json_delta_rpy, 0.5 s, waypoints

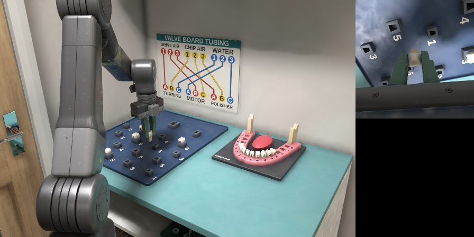R 520 201 92, 0 0 -100, 98 -20 0, 20. Base. Camera -256 -512 595, 73 55 -40, 59 -81 -4

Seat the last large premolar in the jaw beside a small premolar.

{"arm": {"position": {"x": 106.9, "y": -154.7, "z": 28.7}, "rotation": {"roll": -0.3, "pitch": -0.4, "yaw": -34.6}, "grip": 0.00}, "base": {"forward": 0.1, "left": 0.0, "turn_left": 0.0}}
